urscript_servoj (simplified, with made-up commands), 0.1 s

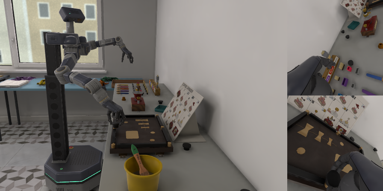R joints 85 69 -71 36 91 -56 -50, 406 -719 88, 1 0 -100, 98 -19 1, 36, tips 14 20 124, 23 71 125, 6 72 125, -10 43 56, -22 42 51. L joints 77 96 -78 88 114 -69 -30, 490 339 309, 0 0 -100, -76 65 0, 96, tips 15 12 123, 24 -106 124, 6 -107 125, -10 -41 66, -22 -39 60. Torso joints 608. Base. Camera 439 -1856 555, 10 96 -26, 99 -10 2
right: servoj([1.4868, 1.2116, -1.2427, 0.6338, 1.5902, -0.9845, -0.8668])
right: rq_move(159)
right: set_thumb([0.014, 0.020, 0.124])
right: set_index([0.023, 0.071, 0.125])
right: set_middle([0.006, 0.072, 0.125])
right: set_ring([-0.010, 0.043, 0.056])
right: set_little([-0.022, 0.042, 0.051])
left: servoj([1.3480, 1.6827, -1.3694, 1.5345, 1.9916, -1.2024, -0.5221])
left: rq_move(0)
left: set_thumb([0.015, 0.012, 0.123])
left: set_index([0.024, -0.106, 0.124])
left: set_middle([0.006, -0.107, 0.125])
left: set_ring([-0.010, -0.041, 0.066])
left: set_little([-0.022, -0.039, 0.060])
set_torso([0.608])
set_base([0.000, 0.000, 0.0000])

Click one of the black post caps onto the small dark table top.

right: servoj([1.4904, 1.2073, -1.2364, 0.6199, 1.5946, -0.9933, -0.8867])
right: rq_move(198)
right: set_thumb([0.018, 0.049, 0.116])
right: set_index([0.022, 0.057, 0.121])
right: set_middle([0.006, 0.058, 0.120])
right: set_ring([-0.010, 0.042, 0.056])
left: servoj([1.3503, 1.6838, -1.3681, 1.5375, 1.9921, -1.2024, -0.5210])
left: set_index([0.024, -0.106, 0.125])
left: set_ring([-0.010, -0.041, 0.065])
left: set_little([-0.021, -0.039, 0.059])
set_base([0.000, 0.000, 0.0001])
